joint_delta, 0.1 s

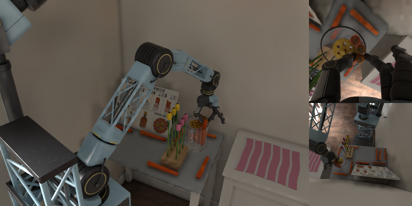R joints 4 39 2 83 -1 54 38, 841 -35 935, 8 1 -100, 76 -65 6, 16, tips 0 -21 175, 30 95 176, 0 18 178, -30 95 177. Torso joints 415. Base. Camera -316 -678 1806, 64 57 -51, 68 -74 2

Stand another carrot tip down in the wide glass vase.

R500503500504500492500485t500512495i500501500m500481492r500500500
